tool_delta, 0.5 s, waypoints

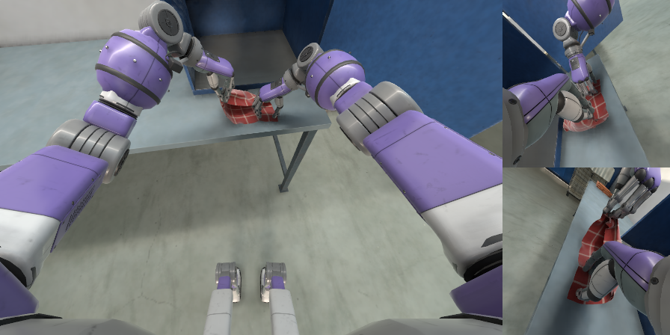R 60 468 475, -5 100 0, -100 -5 6, 40, tips 15 20 125, 21 74 125, 4 74 125, -13 75 122. L -85 367 447, 0 100 0, -94 0 -34, 0, tips 14 -42 125, 23 -48 125, 4 -49 127, -13 -47 122. Base. Head 0 62. Camera 1284, 0 88 47, 100 0 0

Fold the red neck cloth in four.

R500500504500500500499t500499500i500500500m500500500r500500500 Lt503478491i497511495m500508496r500500500 B500500500 E500500
